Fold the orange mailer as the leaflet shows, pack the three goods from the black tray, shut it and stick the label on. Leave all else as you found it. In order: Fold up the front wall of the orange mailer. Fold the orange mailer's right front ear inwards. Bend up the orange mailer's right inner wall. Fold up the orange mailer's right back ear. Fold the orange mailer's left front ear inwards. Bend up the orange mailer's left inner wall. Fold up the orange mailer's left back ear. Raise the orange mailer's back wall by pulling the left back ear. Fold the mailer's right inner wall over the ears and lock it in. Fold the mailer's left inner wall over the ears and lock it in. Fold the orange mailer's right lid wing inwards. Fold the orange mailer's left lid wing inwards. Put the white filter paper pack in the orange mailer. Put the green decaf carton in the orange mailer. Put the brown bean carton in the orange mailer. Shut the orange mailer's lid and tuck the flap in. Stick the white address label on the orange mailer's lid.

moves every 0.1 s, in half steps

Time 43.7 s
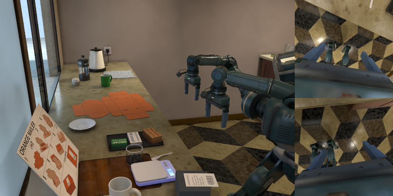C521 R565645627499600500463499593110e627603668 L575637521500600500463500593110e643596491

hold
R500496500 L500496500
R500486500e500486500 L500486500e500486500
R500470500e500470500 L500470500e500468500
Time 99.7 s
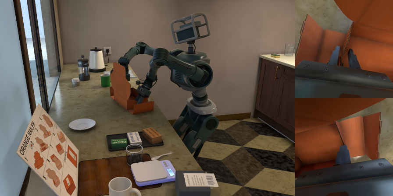C521 R454666719494600495452501588000e485600790 L480676665451582472452501588027e517584623

hold
L496508502
R500514500501500497540 L498512501500500500500
R500498500501500497540 L499512498
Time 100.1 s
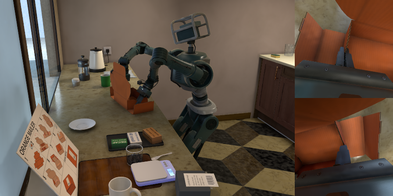C521 R454666719494600495452502588002e485600790 L480676666448581471452501588003e516584625

R499478503501500497540
R497458504496500497540
R497450508492500493540
R494456514490500489540
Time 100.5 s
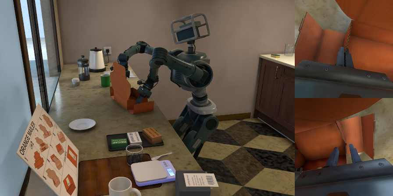C521 R454659720497600493452505587038e486598792 L480676666448581471452501588002e516584625

R489468519489500487540
R485478523487500486540
R483490528487498486540e510506524
R479510535488498488540e509516527
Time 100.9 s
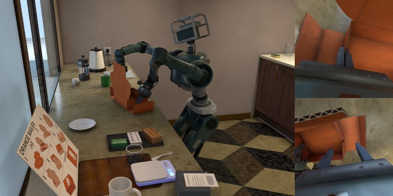C521 R452653725507598484452517586074e488599797 L480676666448581471452501588002e516584625

R477532536487500491536e508528530
R486558522494502496500
R497574504505500502500
R506580486514500506500
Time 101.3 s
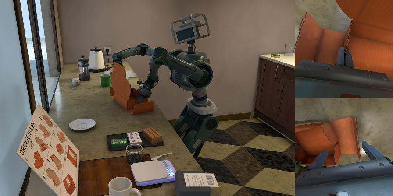C521 R449664730510598480453522585110e488605801 L480676666448581471452501588002e516584625

R509578478515500508500
R508566480512500507500
R505552488507500505500e491506482
R503528496e497502493
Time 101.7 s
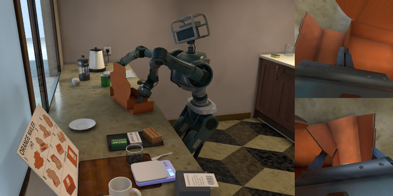C521 R451676727505599489452513587110e485608796 L480676666448581471452501588002e516584625

R499510498
hold
hold
R505504491
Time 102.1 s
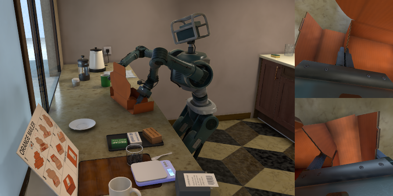C521 R451679726504599489452511587110e485608795 L480676666448581471452501588002e516584625

R510504484
R511504481499500498500
R509500482496500497500
R508484485487500491500
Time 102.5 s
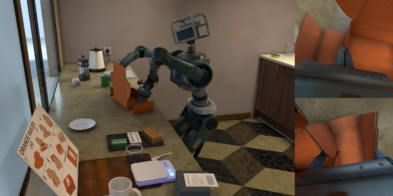C521 R451678725504599490453511588110e484608794 L480676666448581471452501588002e517584625

R508464485475500485500
R510446484467500483500
R512440479464498480500
R515434471463498478500
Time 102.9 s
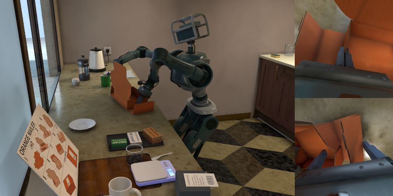C521 R452669725514595471455533583110e487610800 L480676666447580474453497588002e517584623

R521432461461498479500e508504516
R528438453458498478500 L496514502
R528448448457498476500
R526462448460500477500
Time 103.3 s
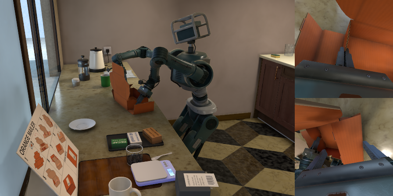C521 R455657720525584452460554574110e489611804 L480675666445578470453500588003e517583625

R518480460465500479500
R518494460469498482500
R517504463472500484486
R507516479476504492500
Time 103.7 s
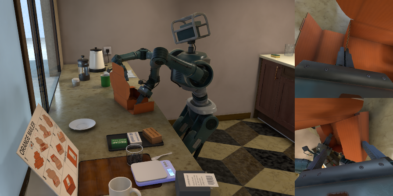C521 R459652713533571437466571562109e488615804 L480675666445578471453500588002e516583625

R494516501479508499474
R489516510482512504500
R488516508486514507482
R486518509491514509500
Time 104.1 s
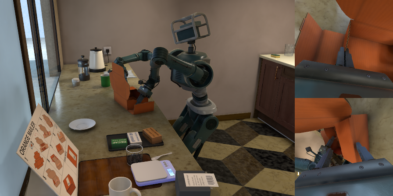C521 R458654714526564427469577556073e492619810 L480675666445578470452500588002e516583625

R487518506492514511487
R489520505495514513500
R492516502500514513500e514492520
R492518502502508508500
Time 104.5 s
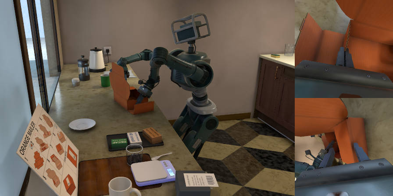C521 R457656715513563423468576557059e496619815 L480675666446578470452500588002e516583625

hold
hold
hold
R494524492512504512497
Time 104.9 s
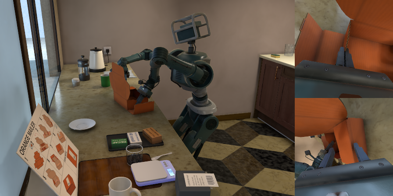C521 R457656716511564424468575558059e497619816 L480675666446578470452500588002e516583625

R495530485521508521494
R493532486522508523500
R491530486518506518500
R491532486516504514500
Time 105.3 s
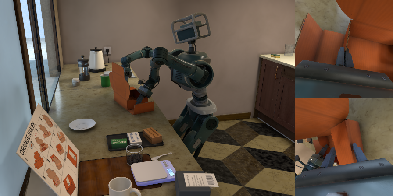C521 R457657715498575433462561570053e496614815 L480675666446578470452500588002e516583625

R489536487514504515500
R488538488514502515500
R488540488513502514500
R486542489513500514500
